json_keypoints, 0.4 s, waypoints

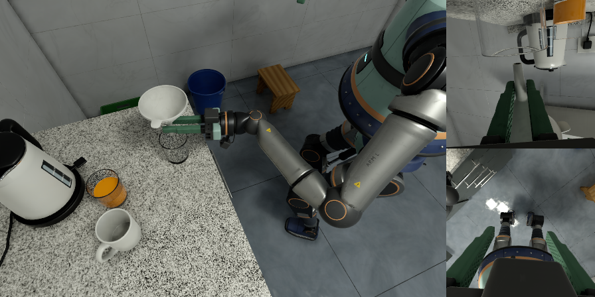R 346 31 380, 0 0 -100, 0 -100 0, 80. L 564 382 148, 90 44 -1, -44 90 1, 18. Camera 269 705 658, 22 -51 -83, -91 -40 1
{"right": {"points": [345.9, 31.1, 500.1, 346.1, 81.3, 380.2, 346.1, -18.7, 380.0]}, "left": {"points": [456.6, 328.9, 149.2, 555.7, 399.0, 148.4, 572.4, 365.4, 147.9]}}

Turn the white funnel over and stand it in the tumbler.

{"right": {"points": [345.9, 31.1, 500.2, 346.1, 81.3, 380.2, 346.1, -18.7, 380.1]}, "left": {"points": [457.0, 329.3, 112.6, 556.9, 398.0, 111.8, 572.0, 367.5, 111.3]}}
